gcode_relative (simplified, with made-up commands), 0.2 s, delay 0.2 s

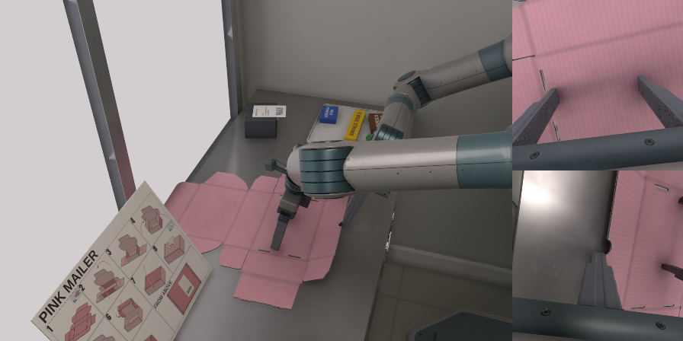R 497 29 36, 28 23 -93, 95 7 31, 0. L 657 103 17, 23 0 -97, 1 -100 0, 120. Base. Camera 313 1112 1051, 30 -73 -61, -93 -35 -4

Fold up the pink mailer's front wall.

T1 G91 G1 X17.0 Y-10.0 Z10.8 A-0.2 B-0.1 C0.2 S0.0
T2 G91 G1 X0.0 Y0.0 Z0.0 A0.0 B0.0 C0.0 S120.0
